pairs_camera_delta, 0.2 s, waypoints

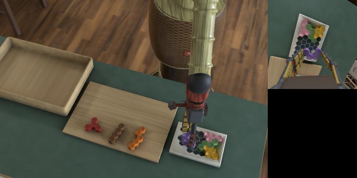R 211 179 1453, -1 73 68, 3 68 -73, 70. Camera 1350, -1 -61 -80

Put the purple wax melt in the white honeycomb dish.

position x=+40 y=+22 z=-3 rotation rx=+8.7 ry=-5.9 rz=-7.5 grip=-10
